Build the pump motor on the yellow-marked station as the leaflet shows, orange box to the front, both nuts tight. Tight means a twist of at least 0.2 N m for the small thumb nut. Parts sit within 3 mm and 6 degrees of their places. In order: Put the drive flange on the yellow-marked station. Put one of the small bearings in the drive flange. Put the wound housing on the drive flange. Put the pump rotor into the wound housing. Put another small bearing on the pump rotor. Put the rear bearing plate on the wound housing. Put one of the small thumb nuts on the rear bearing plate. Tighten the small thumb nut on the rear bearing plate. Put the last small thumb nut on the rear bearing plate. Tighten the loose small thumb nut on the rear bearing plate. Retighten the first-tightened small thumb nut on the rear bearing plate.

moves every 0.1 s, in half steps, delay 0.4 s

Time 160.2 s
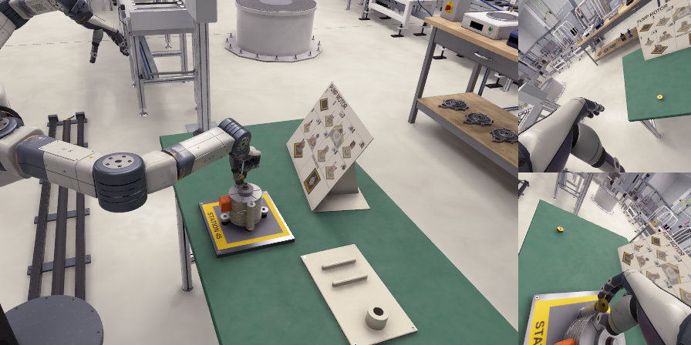C534 R498681509500600500536500593019t515530624i524563625m507564625r490540562l479540556e441626422 L388623592500600500429500430096t515512623i521394624m504394625r487393622l472396602e303597619

R500500500500596500500
R500500500500606500500t503513497r500501498l500501498
R500500500500616500500
R500500500498620499500
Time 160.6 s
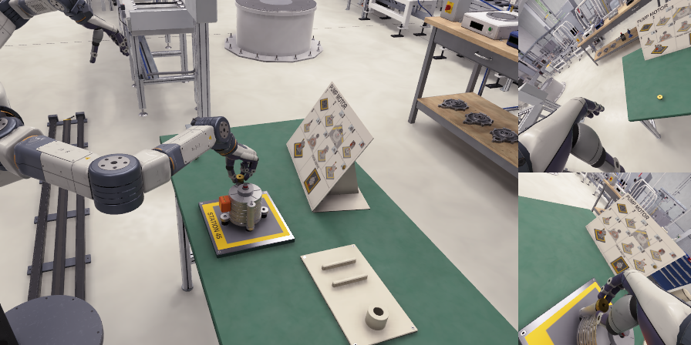C534 R498681509500600500581501559018t514530624i524563625m506563625r490540559l479540554e441625421 L388623592500600500429500430096t515512623i521394624m504394625r487393622l472396602e303597619

R500500500498622499500r499502499e530484610
R500500500499622502500
R501500503499620502500t508513497e518496613
R500502504499622502500t511513496m500496498e510496611
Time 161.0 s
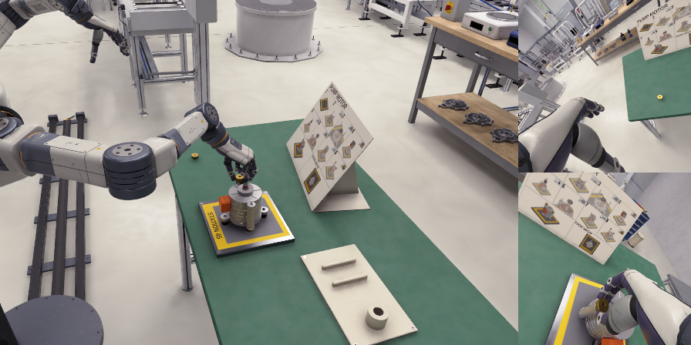C534 R498681509500600501600500492018t513530624i524562625m506563625r490541556l478541551e446624432 L388623592500600500429500430096t515512623i521394624m504394625r487393622l472396602e303597619

R501504503499614502500e502482604
R503500504500574500500
R505500503500532500500
Rt509512497i498492498
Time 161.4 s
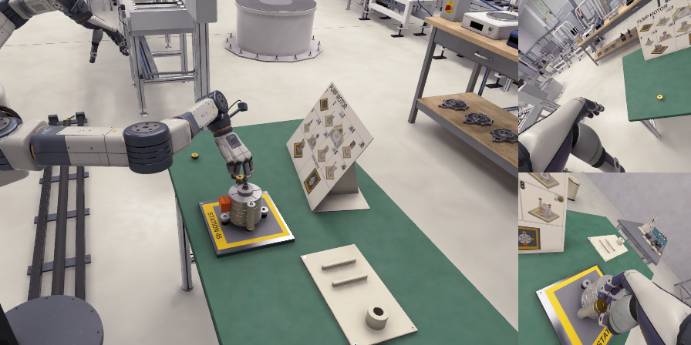C534 R498680509500600500561500421017t510530624i524563625m506560624r490543556l478542551e451622453 L388622592500600500429500430096t515512623i521394624m504394625r487393622l472396602e303597619

R504500500502502501500
hold
Rt504506499i499496499m500497499
Rt499500500i501500500m500499500
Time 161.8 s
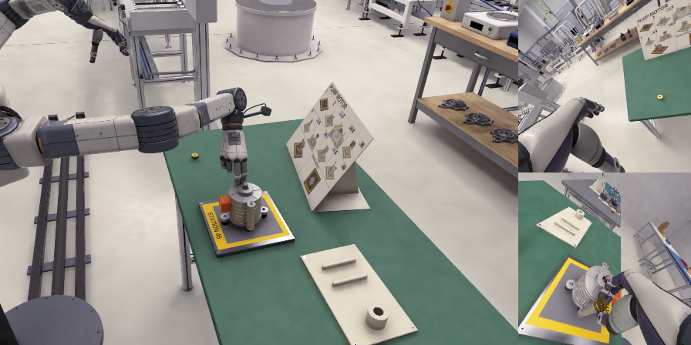C534 R497681509500600499513499401017t513531623i524564625m506562624r490543556l478542551e451620466 L388623592500600500429500430096t515512623i521394624m504394625r487393622l472396602e303597619

Rt499498500i500502500m500502500
Rt500497500i500504500m500504500
R502486501t501491500i500510500m500512500r500499502l500499501
R502460501t502491500i500508500m500513500r501497503l501497503e494466499
R489446519502490501500t502494500m500508500r500498506l501498505e492452507
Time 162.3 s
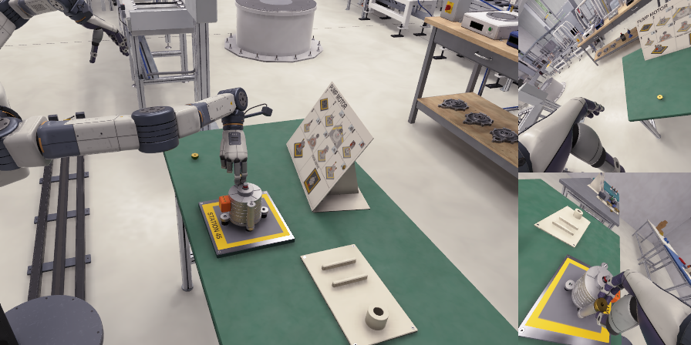C534 R498680509500600499511499401020t512529624i524565625m506562625r490543556l478542551e451620467 L388623592500600500429500430096t515512623i521394624m504394625r487393622l472396602e303597619

R467452555502474501500m500502500r500499504e491458520
R448482586500458500500l500500502e494480536
R442514601500452500500r500500502l500500502e494492544
R440534608500448500500
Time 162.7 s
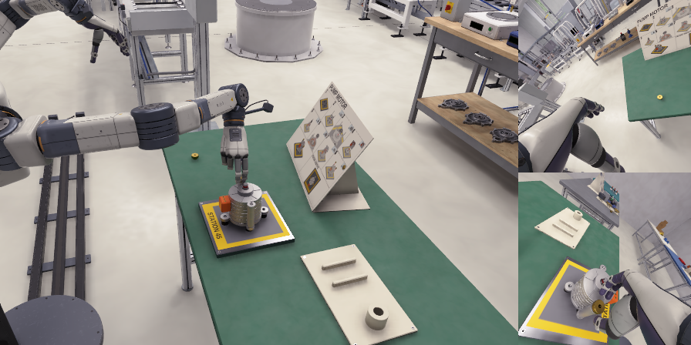C534 R498676509500600500512500401039t514520624i524574625m506575625r490541558l478539553e450618467 L388623592500600500429500430096t515512623i521394624m504394625r487393622l472396602e303597619

R440540608500448500500r500500502
R437542609500448500500r500500502l501500502
R436542607500450500500r500500502
R436542607502450501500r500500502e482508565
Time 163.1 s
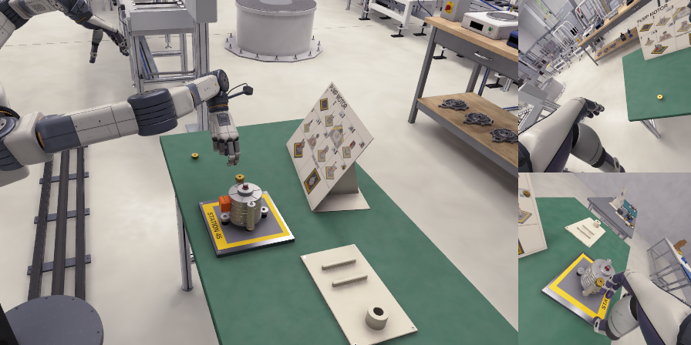C534 R488674526500600500539500408040t515519624i524574625m506575625r490540562l478539557e449612473 L388623592500600500429500430096t515512623i521394624m504394625r487393622l472396602e303597619

R439542606502448501500l500500501
R438542608500448500500
R438542608500448500500
R441540602502450501500
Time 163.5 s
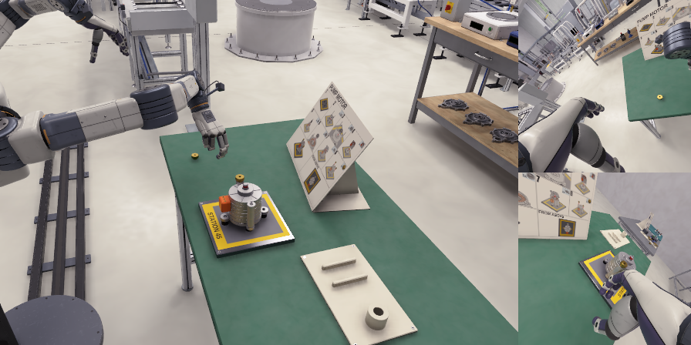C534 R475682548500600499569499428040t515519624i524574625m506575625r490540565l479539559e447615485 L388623592500600500429500430096t515512623i521394624m504394625r487393622l472396602e303597619

R446540594502454501500
R455540578503462499500
R467540555503474499500
R483536531501484498500
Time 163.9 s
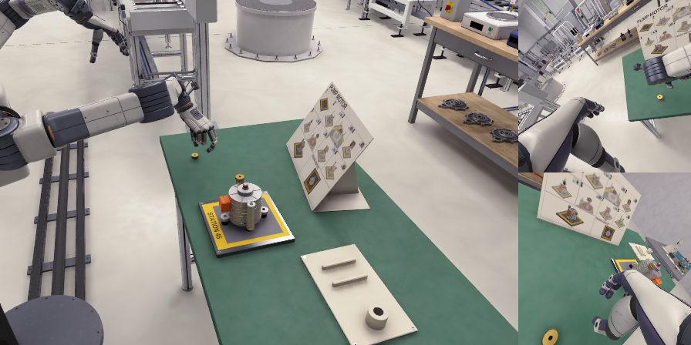C534 R463690569500600499590500457040t515519624i524574625m506575625r490540566l479539560e442618499 L388623592500600500429500430096t515512623i521394624m504394625r487393622l472396602e303597619

R492534514
R499524502
R501512498
hold
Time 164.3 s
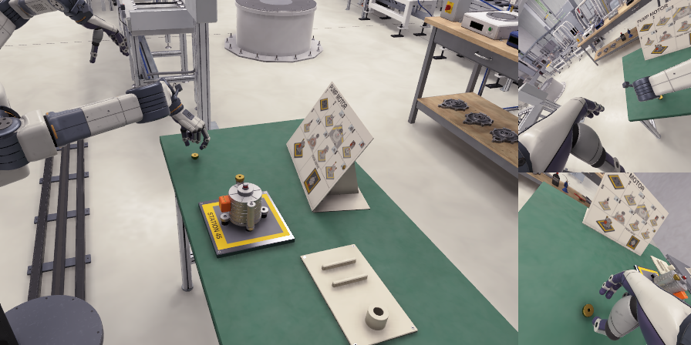C534 R455698583500600500598500479040t515519624i524574625m506575625r490540566l479539560e437624509 L388623592500600500429500430096t515512623i521394624m504394625r487393622l472396602e303597619

R500500500
hold
hold
R503514499501500503500
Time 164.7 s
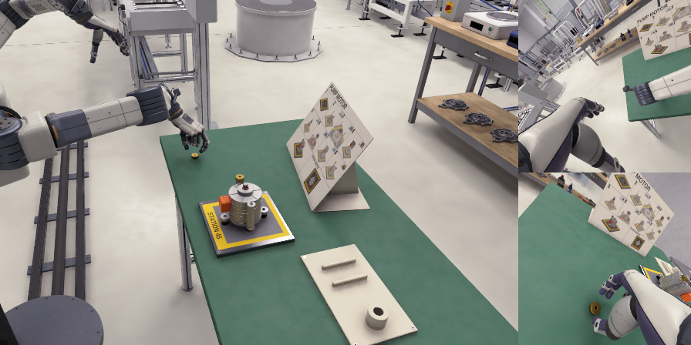C534 R454702584501600500598499481040t515519624i524574625m506575625r490540566l479539560e436627511 L388623592500600500429500430096t515512623i521394624m504394625r487393622l472396602e303597619

R504528497
R504534497
R502526501
R500520500
R500514500
R500508500
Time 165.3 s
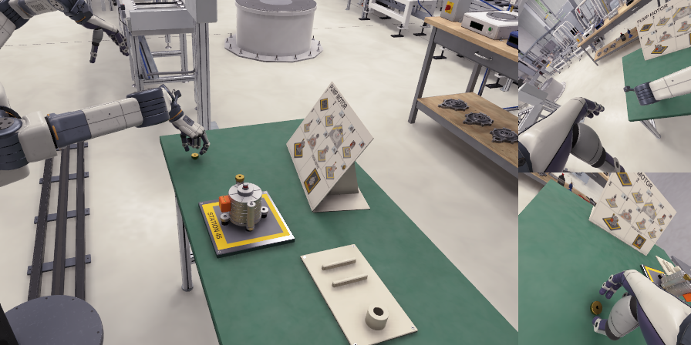C534 R455705584499600500598501481040t515519624i524574625m506575625r490540566l479539560e436628510 L388623592500600500429500430096t515512623i521394624m504394625r487393622l472396602e303597619

hold
hold
hold
hold
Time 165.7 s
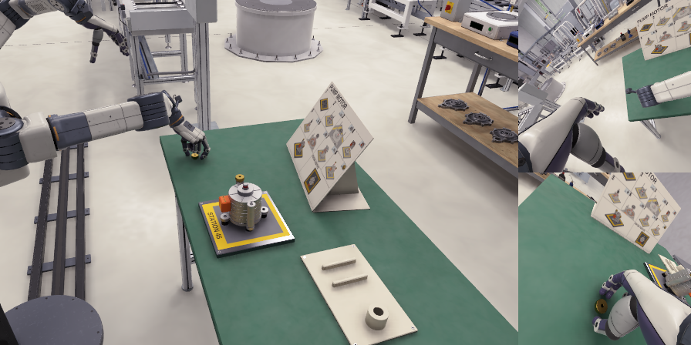C534 R455709584499600500598501481040t515519624i524574625m506575625r490540566l479539560e436631511 L388623592500600500429500430096t515512623i521394624m504394625r487393622l472396602e303597619

Rt500511500i500488500m500489500
hold
Rt500511500i500489500m500489500
Rt500503500m500496500
Rt500501500i499498500m500500499
Rt501506498i499497499m500498499r500500499l500500499
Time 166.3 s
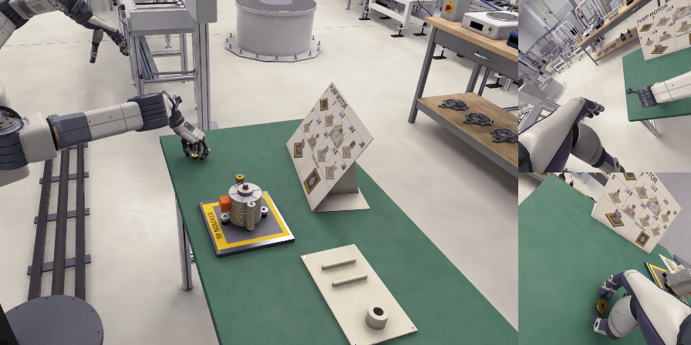C534 R455710584499600500598501481035t515522624i524571625m506572625r490540566l479539560e436631511 L388623592500600500429500430096t515512623i521394624m504394625r487393622l472396602e303597619

Rt502512496i499494498m500496498r500500497l501500497
Rt502513496m500495498
R500492500t501514496i499492497m500493498r500500497l501501497e499488502 Le500500500
R500476500r500500497l501500497
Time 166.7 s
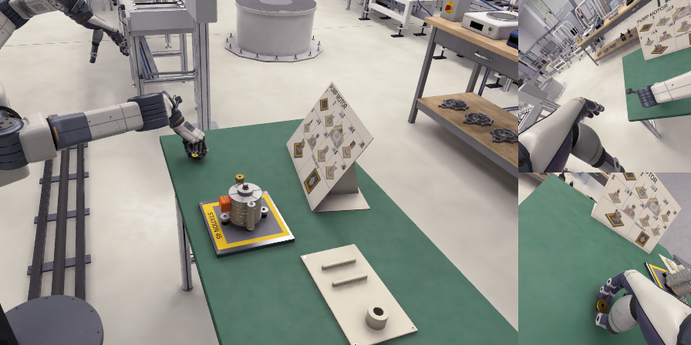C534 R455710584499600500598501481021t515528625i524563626m506564625r490540566l479539560e436631511 L388623592500600500429500430096t515512623i521394624m504394625r487393622l472396602e303597619

R504458493500498500500l500500498
R511446476500492500500r500500497l500500498
R524440452500480500500
R538444427500468500500r500501497l500501498e548450401
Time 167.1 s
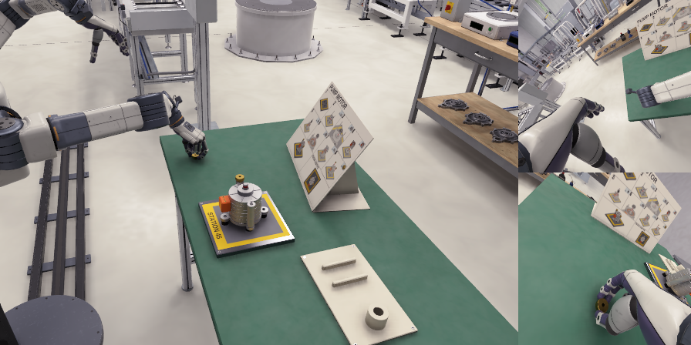C534 R455709584499600500598501481018t515530624i524562626m506564625r490540563l479539557e436631511 L388623592500600500429500430096t515512623i521394624m504394625r487393622l472396602e303597619

R546452409500460500500e549450374
R551456400500456500500e544460359
R549460399500456500500t503513496r500501499l500501499e532472355
R550462402500456500500e520478353
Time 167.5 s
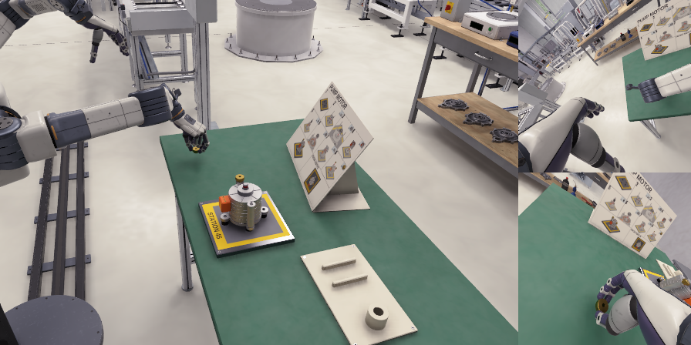C534 R457700580500600500599500487018t514530624i525562625m507564625r490540559l479539554e440624504 L388623592500600500429500430096t515512623i521394624m504394625r487393622l472396602e303597619

R551462400500456500500
R550462402500456500500r499501499l500501499
R551462400500456500500
R551462400499456502500
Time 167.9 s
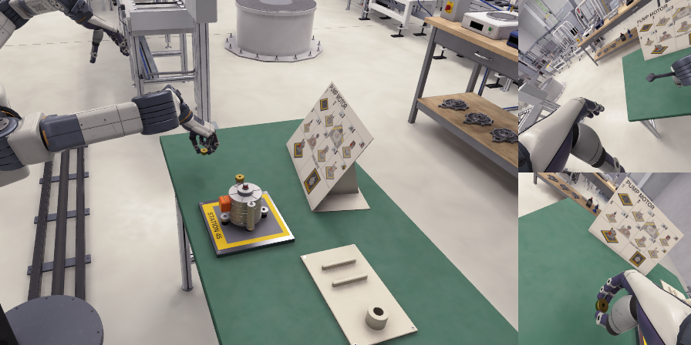C534 R467691561500600500599500516018t514530624i525562625m507563625r490541557l479540552e449616478 L388623592500600500429500430096t515512623i521394624m504394625r487393622l472396602e303597619

R550460402500458500500e470512381
R551460400500456500500
R551462400500456500500
R551460400500454500500
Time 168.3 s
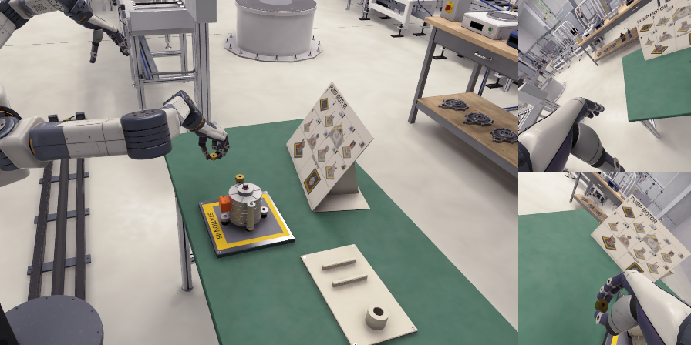C534 R477683541500600500589500545018t515530624i525562625m507563625r490542556l478542551e449615448 L388623592500600500429500430096t515512623i521394624m504394625r487393622l472396602e303597619

R550462402500456500500
R553460401500454500500
R551464400500454500500
R550464402498454499500
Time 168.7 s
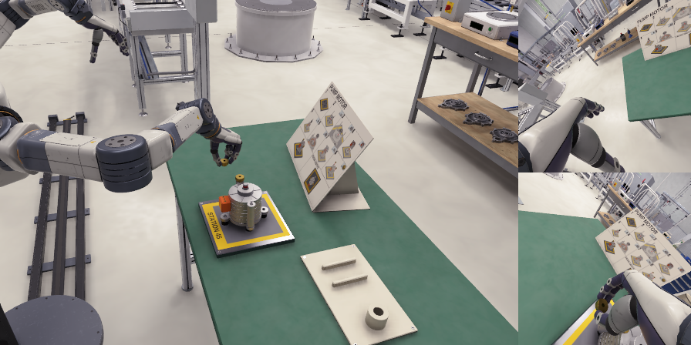C534 R487675521500600500572500570018t515530624i525562625m507563625r490542556l478542551e442619425 L388623592500600500429500430096t515512623i521394624m504394625r487393622l472396602e303597619

R549478404498456499500
R548500410500458500500
R536526431500468500500
R519546465e501502503
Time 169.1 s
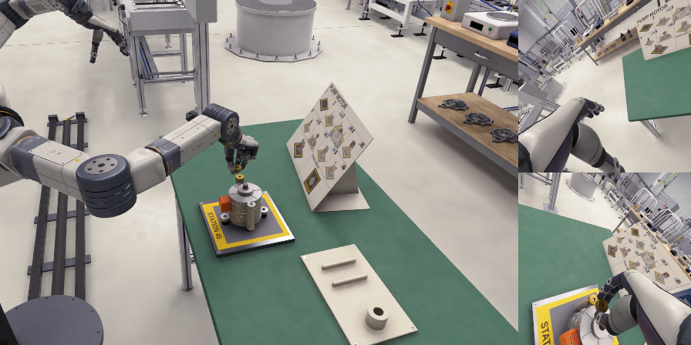C534 R497667501499600500547500588018t515530624i525562625m507563625r490542556l478542551e437624415 L388623592500600500429500430096t515512623i521394624m504394625r487393622l472396602e303597619

R506550490498494499500e498504499
R501542498e498504499
R498528499e498502499
Rt501513497r500501500
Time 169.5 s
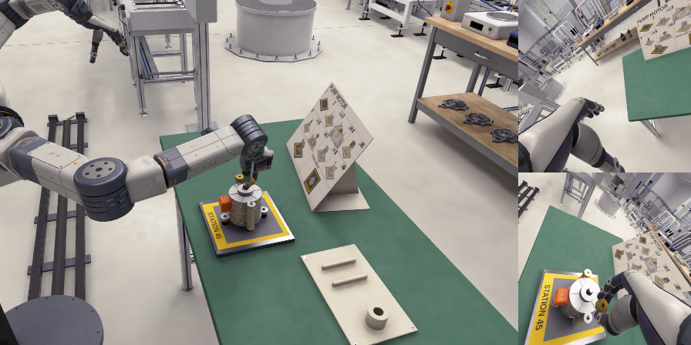C534 R506667484499600501522500598018t515530624i525562625m507563625r490542556l478542551e437625415 L388623592500600500429500430096t515512623i521394624m504394625r487393622l472396602e303597619

hold
hold
hold
hold
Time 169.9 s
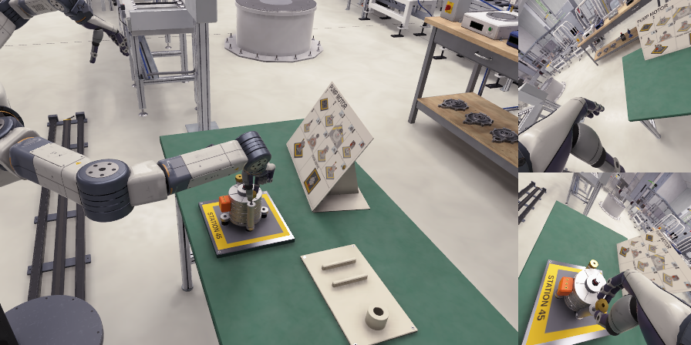C534 R507675482500600500519500598018t515530624i525562625m507563625r490542556l478542551e437625415 L388623592500600500429500430096t515512623i521394624m504394625r487393622l472396602e303597619

R499506502499500497500
R499510502500500496500
R499516502500500496500
R500516500500500496500
R501516498
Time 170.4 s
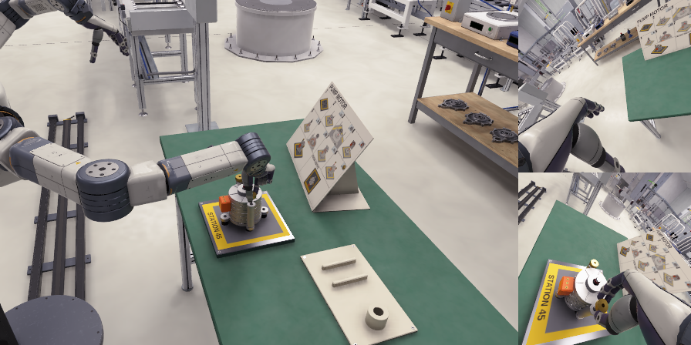C534 R507675482500600500519500598018t515529624i525562625m507563625r490543556l478542551e437625415 L388623592500600500429500430096t515512623i521394624m504394625r487393622l472396602e303597619

R500512500
R500508500
hold
hold
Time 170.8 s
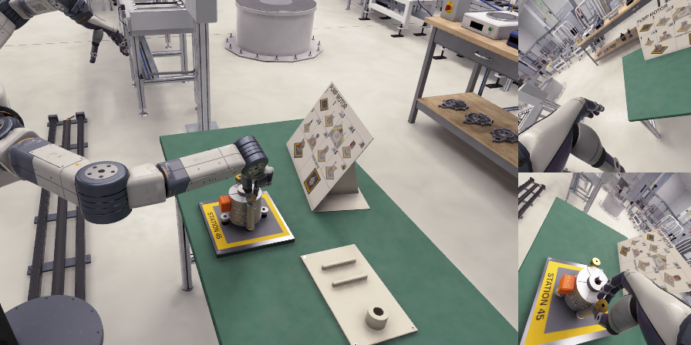C534 R507678482503600500519500598018t515529624i524562625m507563625r490543556l478542551e436626414 L388623592500600500429500430096t515512623i521394624m504394625r487393622l472396602e303597619

hold
R503502499500500504500
R503502499501506507500
R503504499502534505500
R503504499499566502500
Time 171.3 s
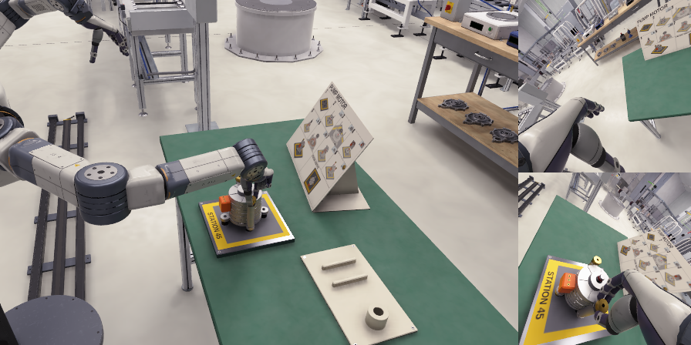C534 R507679482503600500519499598018t515529624i524561625m507563625r490543556l478542551e436626413 L388623592500600500429500430096t515512623i521394624m504394625r487393622l472396602e303597619

R501502498500584500500
R501502498500588500500
R503504499500586500500
R502504501500588500500
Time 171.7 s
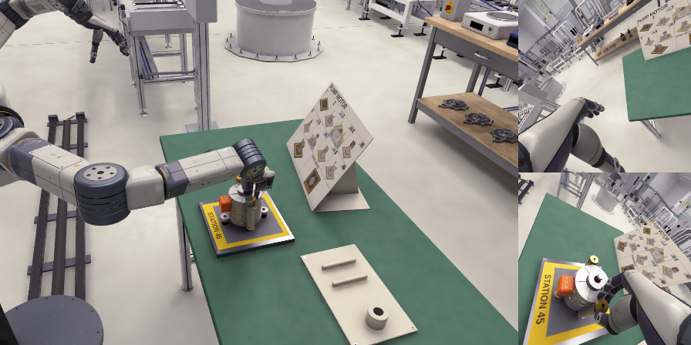C534 R507680482500600500533500594018t515529624i525561625m507563625r490543556l478542551e436627413 L388623592500600500429500430096t515512623i521394624m504394625r487393622l472396602e303597619

R500502500501588498500
R500502500500594500500
R503504499500602500500e530474544
R503504499498608499500
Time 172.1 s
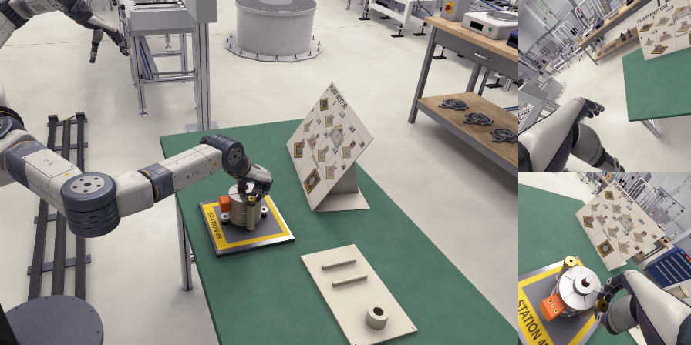C534 R507680482499600500580501560018t514530624i525562625m507563625r490543556l478542551e432629408 L388623592500600500429500430096t515512623i521394624m504394625r487393622l472396602e303597619

R500502500498606499500
R500504500497606501500
R501502498499606502500e545468596
R501502498499608502500t503514496i498494499m499493497
